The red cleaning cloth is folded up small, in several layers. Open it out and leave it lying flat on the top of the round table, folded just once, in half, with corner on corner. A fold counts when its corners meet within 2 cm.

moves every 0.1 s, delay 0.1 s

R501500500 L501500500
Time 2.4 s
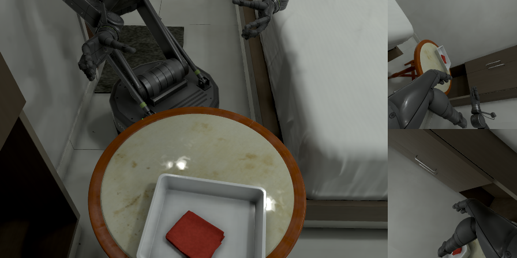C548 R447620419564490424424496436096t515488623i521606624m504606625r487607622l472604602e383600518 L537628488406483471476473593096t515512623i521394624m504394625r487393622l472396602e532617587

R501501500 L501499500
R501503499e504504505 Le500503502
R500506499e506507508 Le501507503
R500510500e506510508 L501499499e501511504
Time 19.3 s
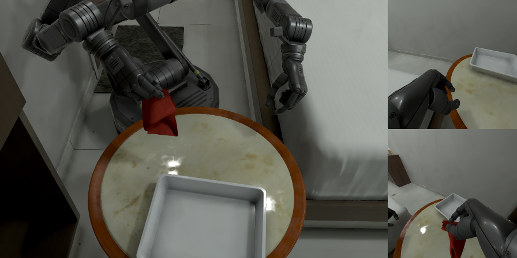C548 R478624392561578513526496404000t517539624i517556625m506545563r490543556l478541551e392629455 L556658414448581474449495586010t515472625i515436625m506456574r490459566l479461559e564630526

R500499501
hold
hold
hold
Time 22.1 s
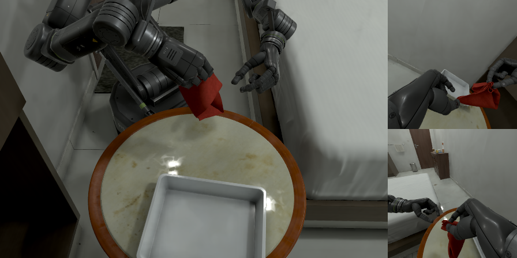C548 R506613397543578545576496435000t517539624i517556624m506545563r490543556l478541551e409617426 L527630406417537457456505590010t515472625i515436625m506456574r490459566l479461559e555635525

R500498502
R499498502499500500500
hold
R500499501
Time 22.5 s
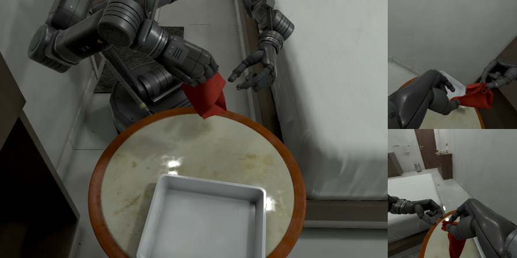C548 R507612397542578546577496437000t517539624i517556624m506545563r490543556l478541551e411616425 L526628406416534457456506590010t515472625i515436625m506456574r490459566l479461559e555635525

hold
hold
hold
hold
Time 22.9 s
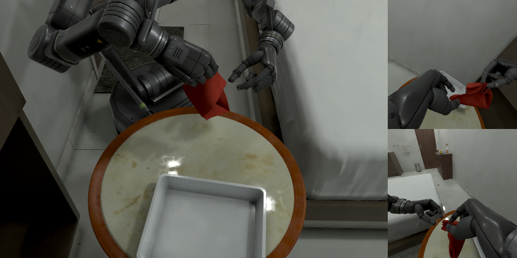C548 R507612397542578546577496437000t517539624i517556624m506545563r490543556l478541551e411616425 L526629406416534457456506590010t515472625i515436625m506456574r490459566l479461559e555635525

hold
hold
hold
hold
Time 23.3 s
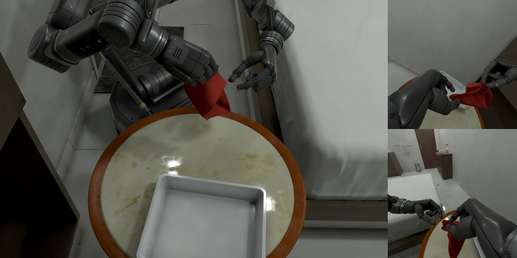C548 R507612397542578546577496437000t517539624i517556624m506545563r490543556l478541551e411617425 L526629406416534457456506590010t515472625i515436625m506456574r490459566l479461559e555635525

hold
hold
hold
hold
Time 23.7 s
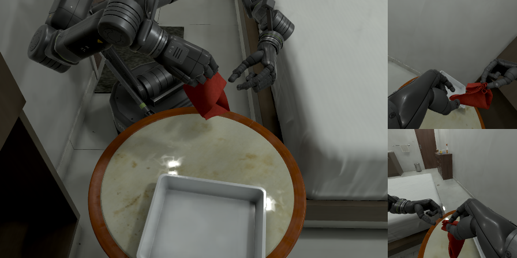C548 R507612397542578546577496437000t517539624i517556624m506545563r490543556l478541551e411617425 L526629406416534457456506590010t515472625i515436625m506456574r490459566l479461559e555635525

hold
hold
hold
hold
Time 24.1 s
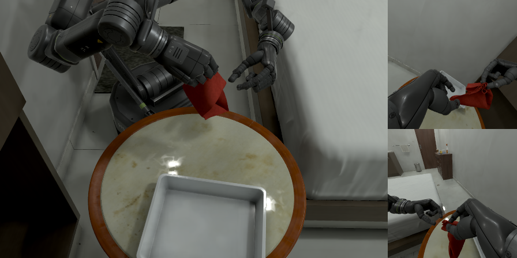C548 R507612397542578546577496437000t517539624i517556624m506545563r490543556l478541551e411617425 L526629406416534457456506590010t515472625i515436625m506456574r490459566l479461559e555635525

hold
hold
hold
hold
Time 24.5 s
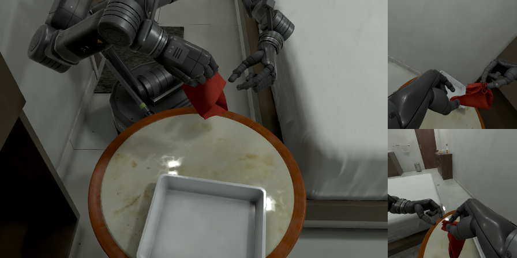C548 R507612397542578546577496437000t517539624i517556624m506545563r490543556l478541551e411617425 L526629406416534457456506590010t515472625i515436625m506456574r490459566l479461559e555635525

hold
hold
hold
hold
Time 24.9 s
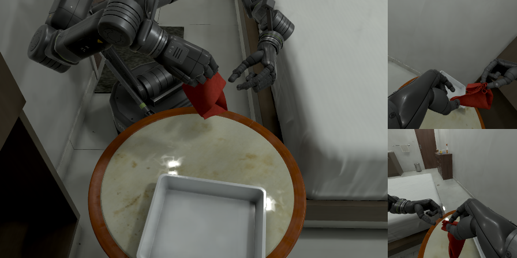C548 R507612397542578546577496437000t517539624i517556624m506545563r490543556l478541551e411616425 L526629406416534457456506590010t515472625i515436625m506456574r490459566l479461559e555635525

hold
hold
hold
hold
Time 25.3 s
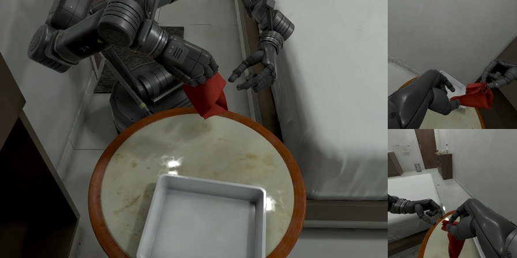C548 R507612397542578546577496437000t517539624i517556624m506545563r490543556l478541551e411616425 L526629406416534457456506590010t515472625i515436625m506456574r490459566l479461559e555635525

hold
hold
L491503495
L482507488e493496488
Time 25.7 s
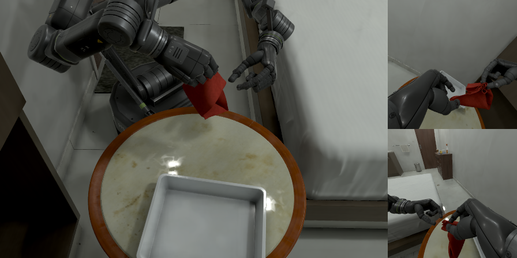C548 R507612397542578546577496437000t517539624i517556624m506545563r490543556l478541551e411616425 L526629406416534457456506590010t515472625i515436625m506456574r490459566l479461559e555635525

L479508487e498493488
L484506490500500500500e503492490
L488505494e502494493
L489503496e500496494
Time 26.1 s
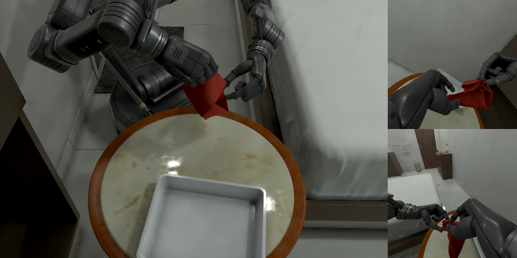C548 R507612397542578546577496436000t517539624i517556624m506545563r490543556l478541551e411617425 L518633400416534457456506590010t515472625i515436625m506456574r490459566l479461559e554632520

L493501498e500497496
L497499500
L500498501
Lt500495500i500501501
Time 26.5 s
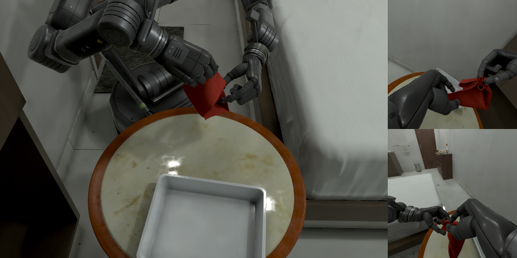C548 R507612397542578546577496437000t517539624i517556624m506545563r490543556l478541551e411617425 L516633399416533457456506590010t515472625i515436625m506456574r490459566l479461559e554632519

Lt500493500i500503501
Li500504500
Lt500494500i501507500
Lt500494500i501506500
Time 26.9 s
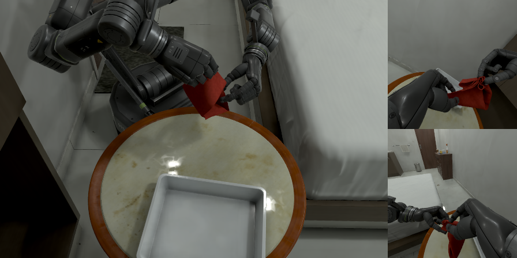C548 R507612397542578546577496437000t517539624i517556624m506545563r490543556l478541551e411617425 L516633399416534457456505590002t515465625i516439626m506456574r490459566l479461559e554632519

Lt500494500i501506500
Lt500494500i501506500
Lt499493499i500506499
Li501507498
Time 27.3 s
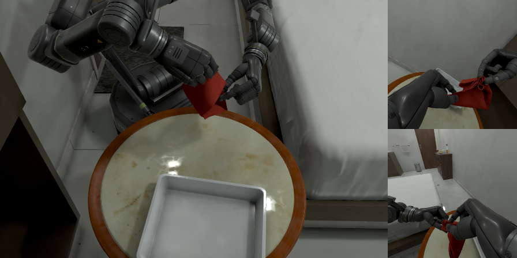C548 R507612397542578546577496436000t517539624i517556624m506545563r490543556l478541551e411617425 L516633399416534457456505590000t515460625i517445627m506456574r490459566l479461559e554632519

Lt500494499i500505499
Lt501492497i502510497m500500499r500500499
Lt501487495i502516495m500500497r500500497l500500497
Lt501483493i503519493l501500497
Lm500500497r500500497
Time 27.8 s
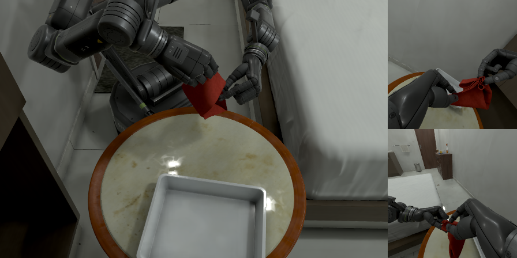C548 R507612397542578546577496436000t517539624i517556624m506545563r490543556l478541551e411617425 L516633399416534457456505590000t515460625i516446626m506456572r490460565l479461558e554632519

Lm500500497r500500497l501499498
Lm500500497l500500498
Lm500500497r500500497l500500498
Lm500500497r500500497l500500498
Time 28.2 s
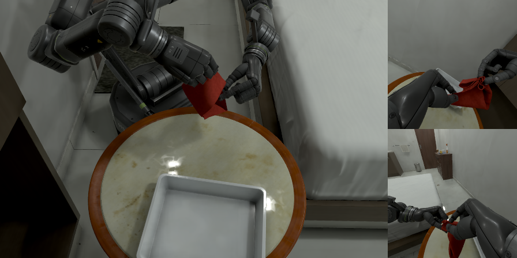C548 R507612397542578546577496436000t517539624i517556624m506545563r490543556l478541551e411617425 L516633399416534457456506590000t515460625i516446626m506456569r490460561l479460555e554632519

Lm500500497l500499498
Lm500500497r500499497l500499498
Lm500500497l500499498
hold
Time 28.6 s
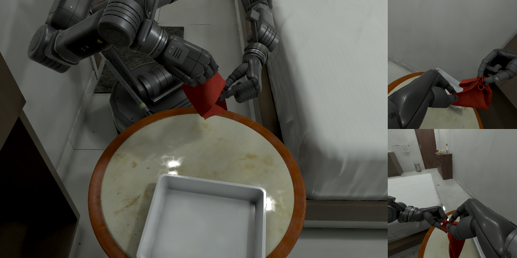C548 R507612397542578546577496436000t517539624i517556624m506545563r490543556l478541551e411617425 L516633399416534457456506590000t515460625i516446626m506456565r490459558l479459553e554632519

Lm500499498r499499499l500499499
Lr499499499l500499499
hold
Lr500499499
R498500500 L501494502501500496500
R495501500 L502487502504500490500
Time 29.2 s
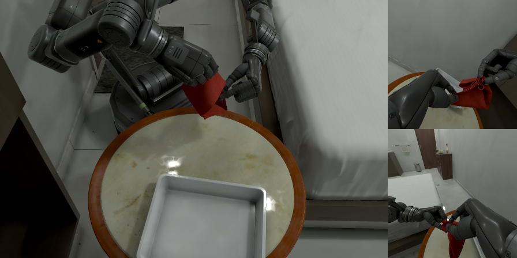C548 R507612397542578546577496437000t517539624i517556624m506545563r490543556l478541551e411617425 L516633399416534457456505590000t515460625i516446626m506455563r490458556l478458551e554632519

R493503499 L504482502506500486500
R492503499 L505481502507500484500
R493504499 L504481502507499484500e514479487
R495504499 L503479502507499485500e518472485
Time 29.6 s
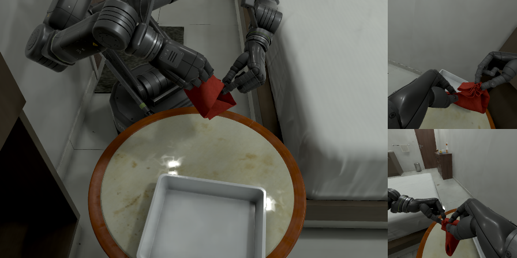C548 R504614396542578546577496437000t517539624i517556624m506545563r490543556l478541551e409617427 L518627400425553461457507590000t515460625i516446626m506455563r490457556l478458551e558627516

R496504500 L503479502508499485500t501482493e517469483
R497504500 L503479502508500485500e514467481
R498503500t499510496i501491497m500500501r500499501l500500501 L502479501509499485500e513462480
R499500501t499500499i500500499m500498504r500499502l500500503 L502478501509499485500e513457480
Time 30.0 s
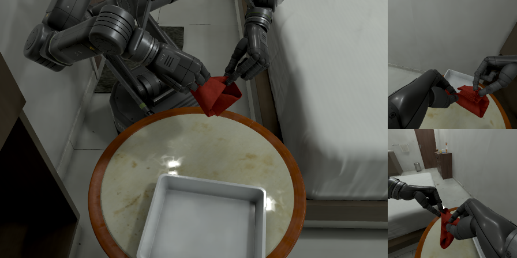C548 R502616395542578546577496437000t517539624i517556624m506545563r490543556l478541551e407617428 L520620401439572467457506590000t515460625i516447626m506455563r490457556l478458551e565616510

Rt498489500i499510500m500497507r500497506l501498507 L502482502506499489500e509465485
Rt499486501i499512501m500499510r500498509l501498505 L501491502503500495500
R493498499t499487501i499512502l500499503 L500497502
R481498495t499493501i499506501l500500502
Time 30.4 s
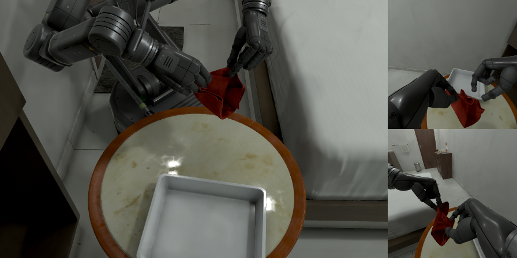C548 R501617395542578546577496437013t515527624i515567625m507543573r490540564l478540557e406617428 L521615401449582472457504590000t515460625i516447626m506455563r490457556l478458551e569603505

R474500493501504499500t500498500i500501500r500500502 L500497501
R474504494502510499500 L499494501
R477508496503515498500l500500501 L500492501
R480511497504516498500 L500492501e502491497
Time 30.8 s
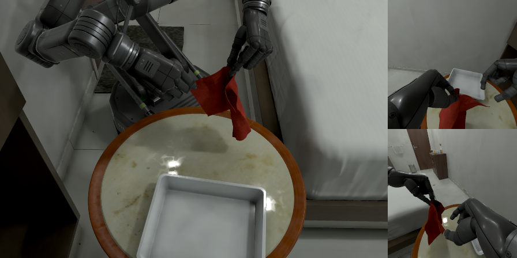C548 R491618392549576542569496427016t515525624i515568625m507543574r490540566l478540558e398618435 L521614401449581472457504590000t515460625i516447626m506455563r490457556l478458551e569602504

R481513498504517497500 L500493501e504488498
R481514497504517497500l501500501 L500492501e505487498
R481513498504517498500 L500492502e503491498
R482514498504517498500 L501492502
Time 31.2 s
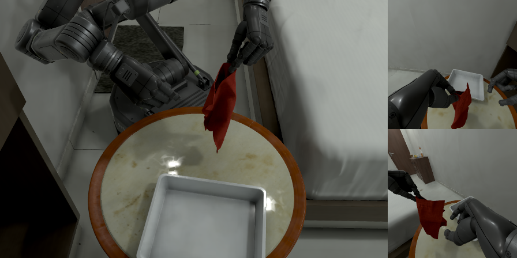C548 R485623390560572534552498414016t515525624i515568625m507543574r490540566l479540559e394623444 L521612401449582472457504590000t515460625i516447626m506455563r490457556l478458551e570598504

R487509499502513498500 L500494501
R493504500501506499500 L500496501
hold
hold
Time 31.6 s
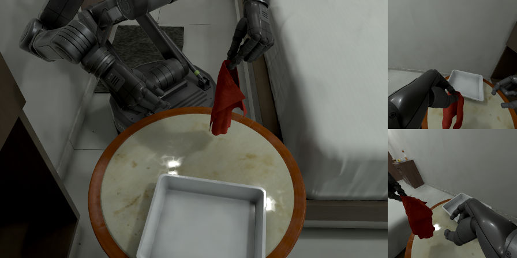C548 R480627389566570527538500408016t515525624i515568625m507543574r490540566l479540559e392627452 L521610401449581472457504590000t516460625i516447626m506455563r490457556l478458551e571597504

hold
hold
hold
hold
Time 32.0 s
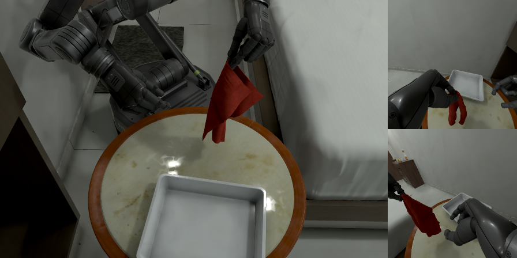C548 R480627389566570527538500408016t515525624i515568625m507543574r490540566l479540559e392627452 L521610401449581472457504590000t516460625i516447626m506455563r490457556l478458551e571597504

hold
hold
hold
hold
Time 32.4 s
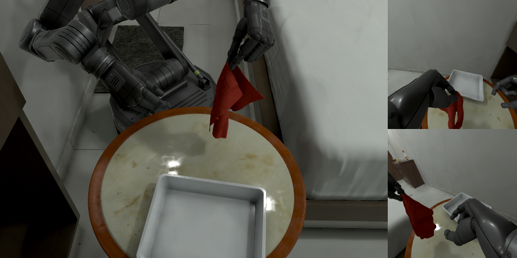C548 R480627389566570527538500408016t515525624i515568625m507543574r490540566l479540559e392627452 L521610401449581472457504590000t516460625i516447626m506455563r490457556l478458551e571597504

hold
hold
hold
hold
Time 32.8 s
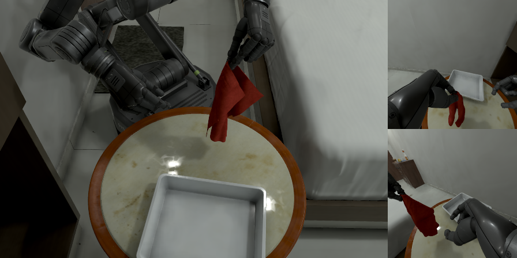C548 R480627389566570527538500408016t515525624i515568625m507543574r490540566l479540559e392627452 L521610401449581472457504590000t516460625i516447626m506455563r490457556l478458551e571597504

hold
hold
hold
hold
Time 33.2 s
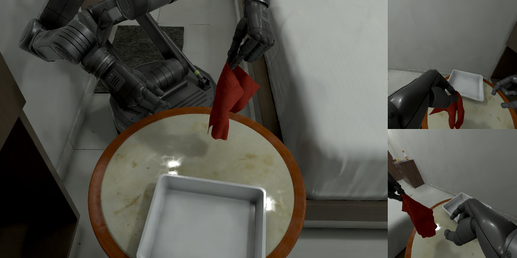C548 R480627389566570527538500408016t515525624i515568625m507543574r490540566l479540559e392627452 L521610401449581472457504590000t516460625i516447626m506455563r490457556l478458551e571597504

hold
hold
hold
hold
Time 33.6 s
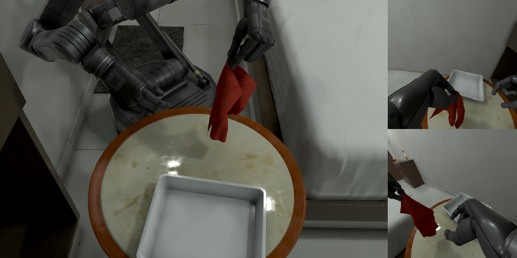C548 R480627389566570527538500408016t515525624i515568625m507543574r490540566l479540559e392627452 L521610401449581472457504590000t516460625i516447626m506455563r490457556l478458551e571597504

hold
hold
hold
hold
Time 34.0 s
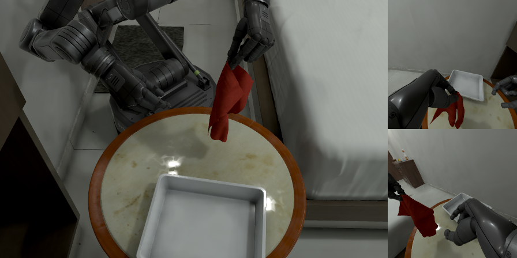C548 R480627389566570527538500408016t515525624i515568625m507543574r490540566l479540559e392627452 L521610401449581472457504590000t516460625i516447626m506455563r490457556l478458551e571597504

hold
hold
hold
hold
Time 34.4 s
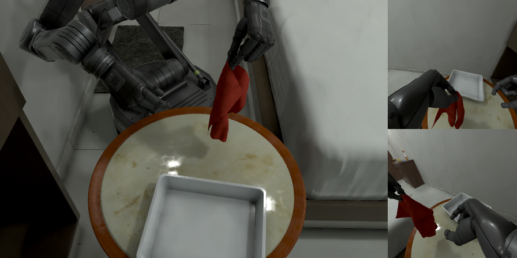C548 R480627389566570527538500408016t515525624i515568625m507543574r490540566l479540559e392627452 L521610401449581472457504590000t516460625i516447626m506455563r490457556l478458551e571597504

hold
hold
hold
hold
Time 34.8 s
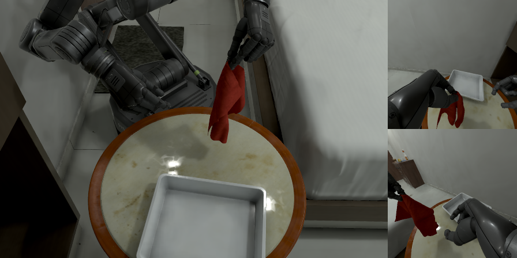C548 R480627389566570527538500408016t515525624i515568625m507543574r490540566l479540559e392627452 L521610401449581472457504590000t516460625i516447626m506455563r490457556l478458551e571597504

hold
hold
hold
hold
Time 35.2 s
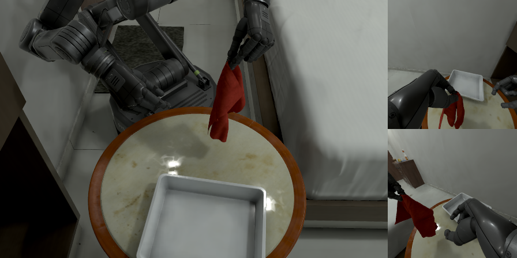C548 R480627389566570527538500408016t515525624i515568625m507543574r490540566l479540559e392627452 L521610401449581472457504590000t516460625i516447626m506455563r490457556l478458551e571597504

hold
hold
hold
hold
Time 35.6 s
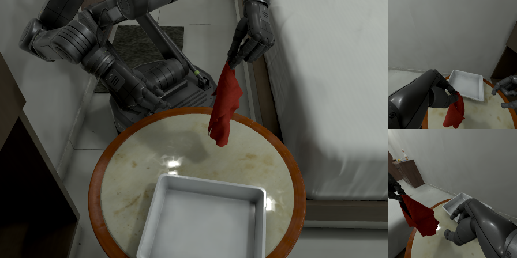C548 R480627389566570527538500408016t515525624i515568625m507543574r490540566l479540559e392627452 L521610401449581472457504590000t516460625i516447626m506455563r490457556l478458551e571597504

hold
hold
hold
hold
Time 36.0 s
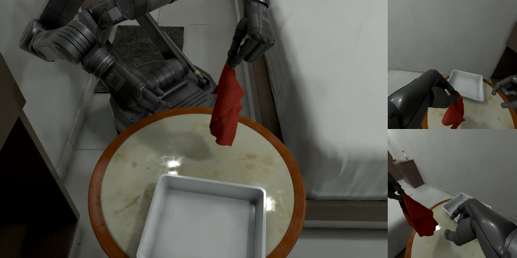C548 R480627389566570527538500408016t515525624i515568625m507543574r490540566l479540559e392627452 L521610401449581472457504590000t516460625i516447626m506455563r490457556l478458551e571597504

hold
hold
hold
hold
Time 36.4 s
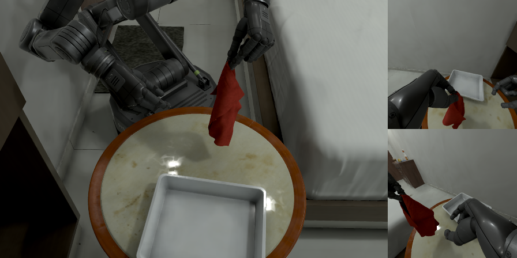C548 R480627389566570527538500408016t515525624i515568625m507543574r490540566l479540559e392627452 L521610401449581472457504590000t516460625i516447626m506455563r490457556l478458551e571597504

hold
hold
hold
hold
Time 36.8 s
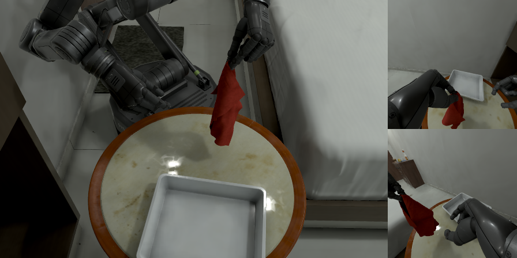C548 R480627389566570527538500408016t515525624i515568625m507543574r490540566l479540559e392627452 L521610401449581472457504590000t516460625i516447626m506455563r490457556l478458551e571597504

hold
hold
hold
hold
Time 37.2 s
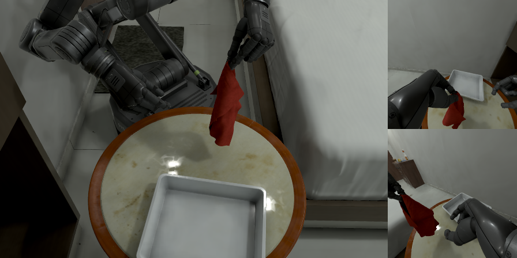C548 R480627389566570527538500408016t515525624i515568625m507543574r490540566l479540559e392627452 L521610401449581472457504590000t516460625i516447626m506455563r490457556l478458551e571597504

hold
hold
hold
hold
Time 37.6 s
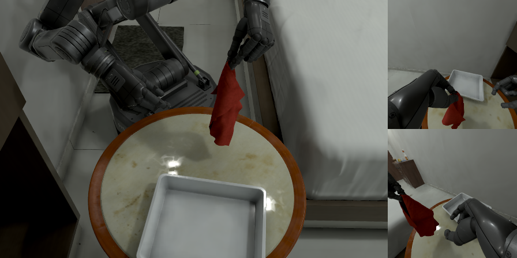C548 R480627389566570527538500408016t515525624i515568625m507543574r490540566l479540559e392627452 L521610401449581472457504590000t516460625i516447626m506455563r490457556l478458551e571597504

hold
hold
hold
hold
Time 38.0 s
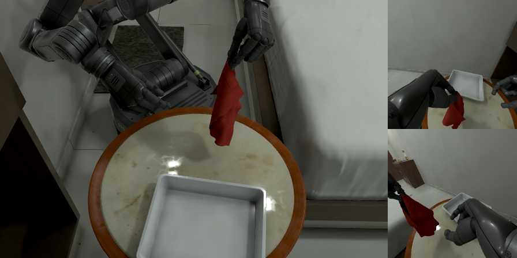C548 R480627389566570527538500408016t515525624i515568625m507543574r490540566l479540559e392627452 L521610401449581472457504590000t516460625i516447626m506455563r490457556l478458551e571597504

R510503510502505496500t500502500i500498500
R521507518505510491500i500499500
R526510523506512488500t500506499i500494499r500500499l500500499
R526509523505512487500t500502500i500498500l500499500
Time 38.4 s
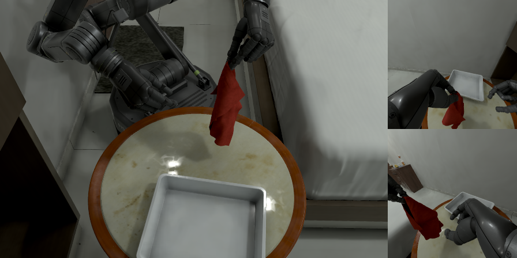C548 R488629395575561523528502404013t515528624i516567625m507543574r490540566l479540559e396634459 L521610401449581472457504590000t516460625i516447626m506455563r490457556l478458551e571597504

R525509523505512488500t500502499i500497499
R525509523506512488500t500507498i500494498m500500499r500500498l500500499
R524508521505511489500t499500500i499500500m500500501r500500501l500500501
R522507517504509491500t500504499i500496499m500500499r500500499l500500499
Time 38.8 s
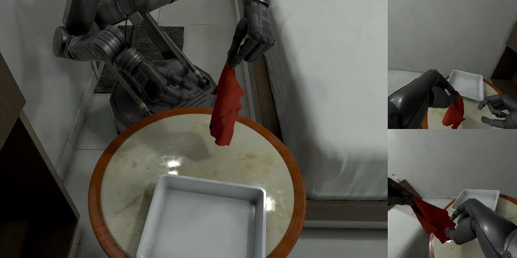C548 R498633403588546513512506401005t515533623i516561624m507543573r490540565l479539559e407645475 L521610401449581472457504590000t516460625i516447626m506455563r490457556l478458551e571597504

R520505513503505494500t501507498i501493498m500500497r500500497l500501498
R519504509t501511497i502489497r500500497l501501497
R517503506t500496501i500504501m500500502r500500502l501500501
R516503505t500499501i500502501m500500502r500500502l500499501
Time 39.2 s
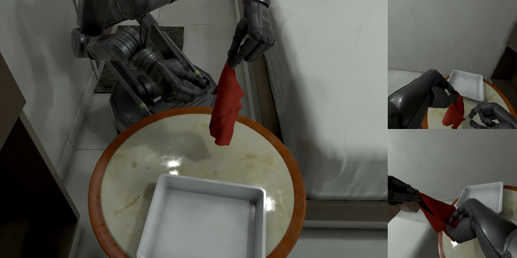C548 R506635407591541510508508401000t516539621i517555623m507543571r490540563l479540557e415649481 L521610401449581472457504590000t516460625i516447626m506455563r490457556l478458551e571597503

R515503505t499491503i498509503m500500502r500500502l500500502
R514503504m499500501r500500501l500500501
R509502503
hold
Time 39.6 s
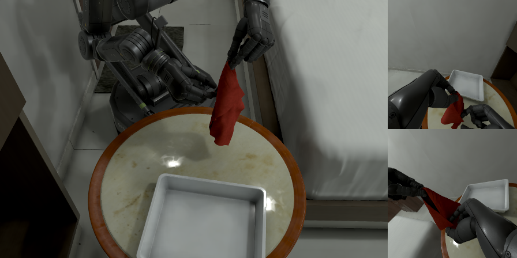C548 R511637408591541511508508401007t515531624i515563625m506543574r490540566l479539559e419650482 L521610401449581472457504590000t516460625i516447626m506455563r490457556l478458551e571597503

hold
R500498501
hold
hold
